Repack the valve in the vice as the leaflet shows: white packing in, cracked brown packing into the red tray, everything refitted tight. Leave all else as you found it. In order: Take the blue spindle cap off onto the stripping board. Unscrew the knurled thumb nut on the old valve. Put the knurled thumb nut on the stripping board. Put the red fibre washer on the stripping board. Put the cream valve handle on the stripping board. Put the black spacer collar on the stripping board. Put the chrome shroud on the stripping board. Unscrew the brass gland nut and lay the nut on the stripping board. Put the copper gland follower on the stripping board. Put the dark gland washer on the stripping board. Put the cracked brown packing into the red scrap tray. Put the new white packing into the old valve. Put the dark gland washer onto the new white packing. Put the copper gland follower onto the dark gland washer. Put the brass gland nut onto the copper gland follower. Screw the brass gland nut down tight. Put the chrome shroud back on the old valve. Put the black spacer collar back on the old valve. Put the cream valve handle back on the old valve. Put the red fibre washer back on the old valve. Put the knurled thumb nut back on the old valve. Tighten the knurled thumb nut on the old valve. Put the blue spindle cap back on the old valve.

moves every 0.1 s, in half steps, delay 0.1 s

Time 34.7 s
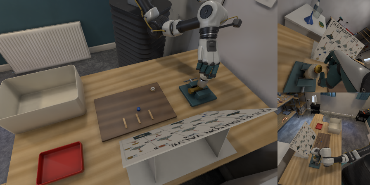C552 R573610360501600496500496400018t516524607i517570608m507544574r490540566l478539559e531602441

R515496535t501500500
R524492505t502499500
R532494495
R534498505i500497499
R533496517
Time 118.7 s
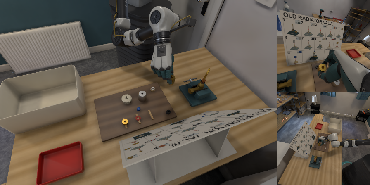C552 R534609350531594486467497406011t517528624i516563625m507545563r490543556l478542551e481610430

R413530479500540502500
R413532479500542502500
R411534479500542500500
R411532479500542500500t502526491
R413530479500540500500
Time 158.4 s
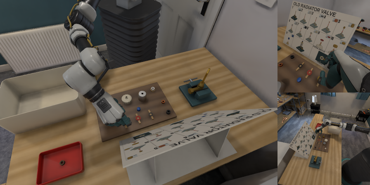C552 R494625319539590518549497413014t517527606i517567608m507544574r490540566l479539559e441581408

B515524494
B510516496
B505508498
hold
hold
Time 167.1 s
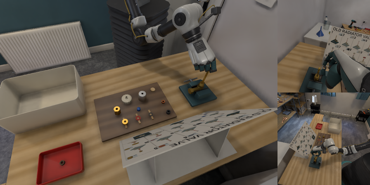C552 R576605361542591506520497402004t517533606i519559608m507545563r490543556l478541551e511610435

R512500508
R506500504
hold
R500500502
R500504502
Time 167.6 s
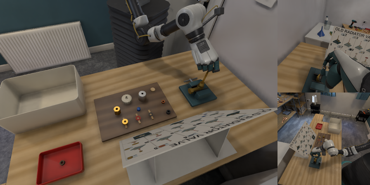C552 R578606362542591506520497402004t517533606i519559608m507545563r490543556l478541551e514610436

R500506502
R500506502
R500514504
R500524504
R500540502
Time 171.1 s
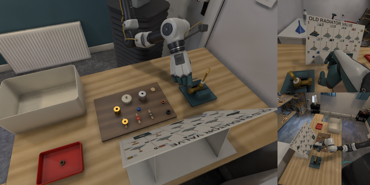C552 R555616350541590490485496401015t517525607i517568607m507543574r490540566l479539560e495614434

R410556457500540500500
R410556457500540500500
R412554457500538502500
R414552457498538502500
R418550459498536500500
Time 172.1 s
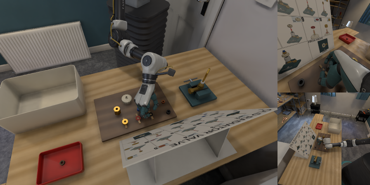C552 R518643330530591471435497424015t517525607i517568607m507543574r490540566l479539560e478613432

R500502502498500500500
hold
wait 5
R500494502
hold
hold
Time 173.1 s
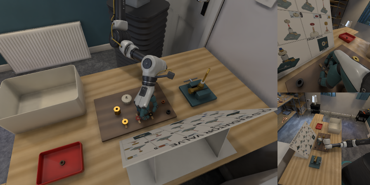C552 R518645330530591470435496425015t517525607i517568607m507543574r490540566l479539560e479614433

R500498502t501505499i501495500
R498502500
Ri500495500
Rt500502500i500495500
Ri501495500
Rt500502500i501495500
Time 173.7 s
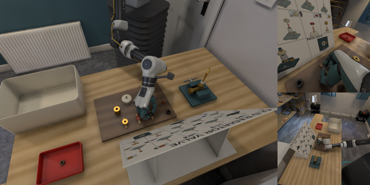C552 R518646329530591470435496424007t518530606i518562608m507543574r490540566l479539560e479614433

Rt500503500i500498500
Rt500501499i500499499
Rt500503498i500496498m500500497r500500497l501501498
Ri501495497
Rt500505498i501494497m500500497r500500497l501500497
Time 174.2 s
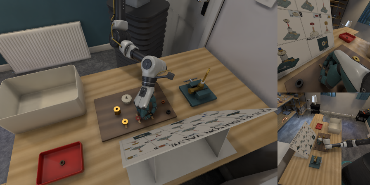C552 R518646330530591470435496425005t518531606i518560608m507543573r490540565l479539559e479614433

Rt500503498i501495498m500500497r500500497l500500497
Rt500502499i501496499m500500497r500500497
R500492504m500500497l500500498
R500480504m500501498r500501499l500501499
R504466504500498500500
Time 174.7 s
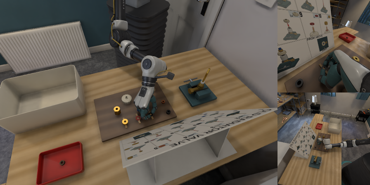C552 R518646330530591470434496425005t518532607i518560609m507543568r490540561l479540555e479614433

R514450509500492500500i500496498
R529444517500486500500m500500501r499501500
R549442530500476500500
R565446538500468500500
R574448543500464500500
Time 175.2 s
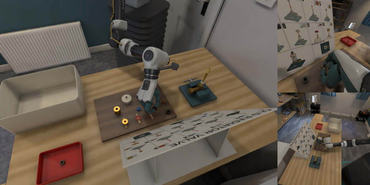C552 R523635333532591473442496419005t518532607i518560609m507544567r490541560l479541554e478613432

R574448543500462500500
R574448543500462500500
R574446543500462498500
R576448543500462498500
R576450545500462500500
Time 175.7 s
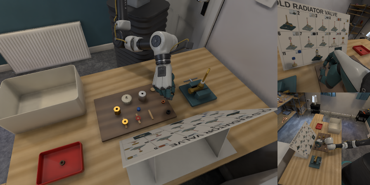C552 R541623343539591484469496405005t518532607i518560609m507544568r490541560l479541555e484614433

R576448543500462500500
R574448543500462500500
R574448543500462500500
R572450541500464500500
R561456538500468500500
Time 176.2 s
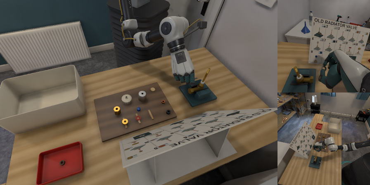C552 R560612354542591497501496400005t518532607i518560609m507544568r490541560l479541555e497613433

R551464532500474498500
R537478523500482498500
R525490515500490500500
R512496510
hold
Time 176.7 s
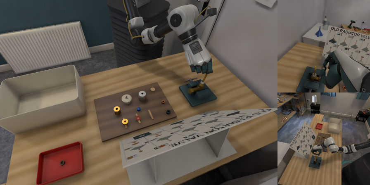C552 R572605360542591505521496402005t518532607i518560609m507544568r490541560l479541555e506610433

hold
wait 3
R498498502t499501499
hold
hold
hold
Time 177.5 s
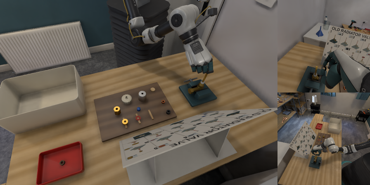C552 R572605360542591506521496402005t518532607i518560609m507544568r490541560l479541555e507610433

R510496506
R522498509
R528498511
R528498511
R520498507
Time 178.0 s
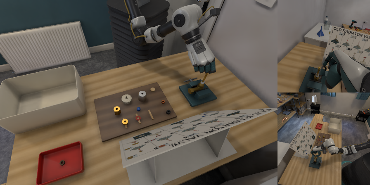C552 R575606361542591506521496402005t518532607i518560609m507544568r490541560l479541555e510610435

R514500505
hold
R502498504
R500502502
R500504502
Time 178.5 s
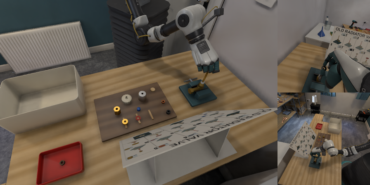C552 R579606362542591505521496402005t518532607i518560609m507544568r490541560l479541555e513610436

R500506502
R500506502
R500514502i501496497
R500522502t499502499i501495497
R500530502m500500499r500501499l500500499
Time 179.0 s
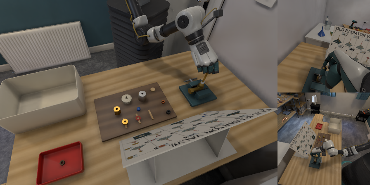C552 R579608362542591505521496402005t518532606i518560608m507544568r490541560l479541555e513610437

R500528504t499501499i501496498
R500530504
R500534504l501500500
R500534502m500500501
R500534502r500499501
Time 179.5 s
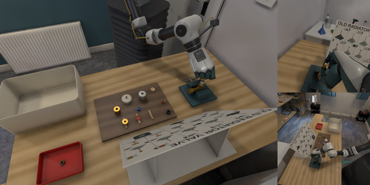C552 R579616362542591506521496402005t518531607i518559608m507544567r490542559l478541554e511613439

R500532502l500500501
R500530502
R500528502
R500522502
hold
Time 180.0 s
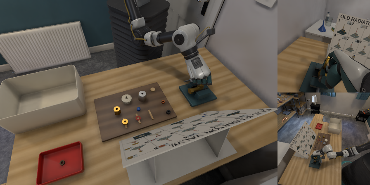C552 R579625362542591506521496402005t518531607i519559608m507544568r490541560l478541555e508616442

hold
Rt499502498
Ri500497498
Ri500496498
R500498502500502500500t499501499i500498499
Rt500500501i501500500
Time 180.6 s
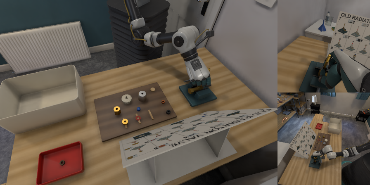C552 R579627362542591505521496402006t518531607i518560608m507544568r490541560l478541555e508616442

R500498502500504500500t500498500i500502500
Rt500495500i500504500
R500490502t499492500i499508500m500500502r500500501l500499501
R500476504t499494500i499507500m500499504r500499503l501499503
R500456504t500499500m500499505r500499504l501499503
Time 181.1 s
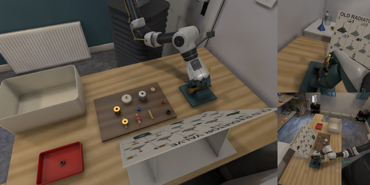C552 R579627362542591505519497402013t518526607i518564608m507544568r490541561l478540555e509616443

R500438504r500499503
R500418502m499500502r500500502l500500502
R500406502r500500502
R486418497m500500501
R460454489
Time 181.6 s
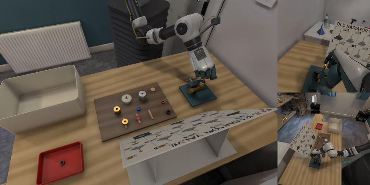C552 R579612362542591505519496402016t517525607i517568608m506543573r490540565l478539559e512612439

R433504482
R419544477
R413568475
R413574475500498498500
R413576475
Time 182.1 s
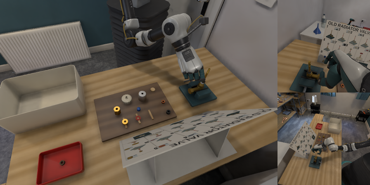C552 R564614357542591505519496402016t518525607i517569608m507543574r490540566l478539559e495613433

R413576475500498500500
R413574475
R415572475
R425570479
R443564484
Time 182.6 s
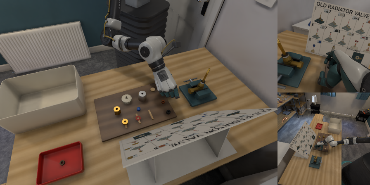C552 R542633350542591506520497402016t518525607i517569608m507543574r490540566l478539559e465611432

R464554491500498500500
R482540497
R494524500
hold
hold
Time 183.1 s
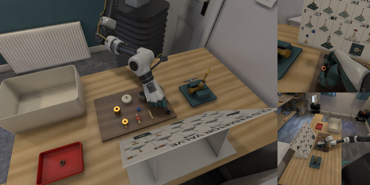C552 R534646348542591506521497402016t518525607i517569608m507543574r490540566l478539559e459610433

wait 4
R502496502
hold
hold
hold
R500498500t500505500i500495500
R500502500
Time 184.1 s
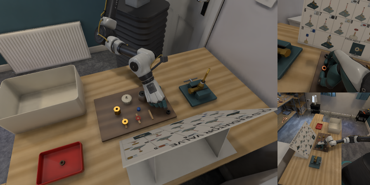C552 R534646348542591506521497402016t518525607i517569608m507543574r490540566l478539559e459610434

Ri500495500
Ri501495500
Rt500501500i501495500
Rt500502500i501495500
Rt500503500i500495500
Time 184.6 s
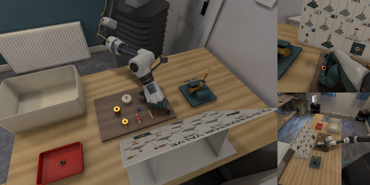C552 R534647347542591506521497402006t518530607i518561608m507543574r490540566l478539559e460610434

Ri500499500
Rt500502498i500498498r500500499
Rt501505496i501495496m500500497r500500497l501500498
Rt501507496i502492495
Rt501506497m500500497r500500497l501500497
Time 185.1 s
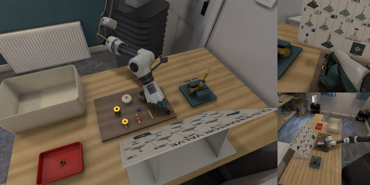C552 R534647347542591506521497402003t518532606i518558608m507543573r490540565l479539559e460610434

Rt500507497i501491496m500500497r500500497
Rm500500497r500500497l500500498
Rm500500497r500500497l500500498
R500492502
R500480502m500500497r500501497l500501498
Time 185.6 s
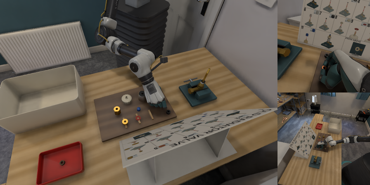C552 R534647347542591506521497402003t518533607i518558608m507543568r490540560l479540555e460610434

R502466502
R512450508m500500497l500501498
R526438511
R547428518m500501498r500501499l500501498
R563426524
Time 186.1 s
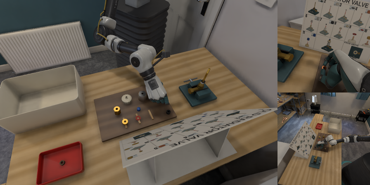C552 R536639348542591506521497402003t518533607i518558608m507543564r490541557l478541552e460609432

R575424529
R579422529m500501499r499501499
R579422529
R577424529
R573426527
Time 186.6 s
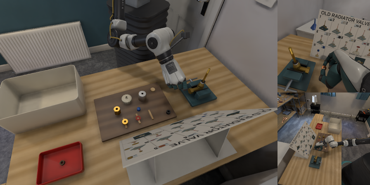C552 R554621354542591506521497402004t518533607i518558608m507545562r490542556l478542551e479612431

R569430528
R559440524
R549452520
R535470515
R522482511
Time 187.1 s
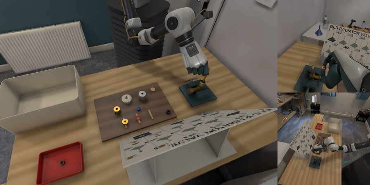C552 R570606360542591506521497402004t518533607i518558608m507545562r490542556l478542551e503611432

R510494508
R504496504
hold
hold
hold
R510496506
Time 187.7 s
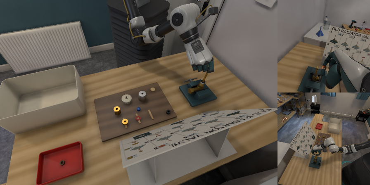C552 R573605361542591506521497402004t518533607i518558608m507545562r490542556l478542551e507610433

R520496507
R526496511
R526498511
R518500507
R512500506
